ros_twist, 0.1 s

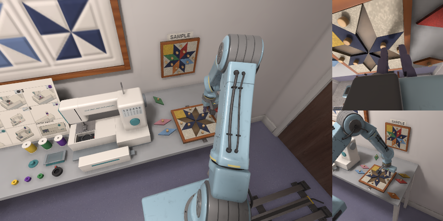R 532 -212 59, 0 0 -100, -1 -100 0, 22. Camera 16 164 717, 65 -18 -74, -27 -96 0

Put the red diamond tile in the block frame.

twist: {linear: {x: 0.057, y: -0.214, z: -0.015}, angular: {x: 0.00, y: 0.01, z: -0.62}}
gripper: {position: 0.027}
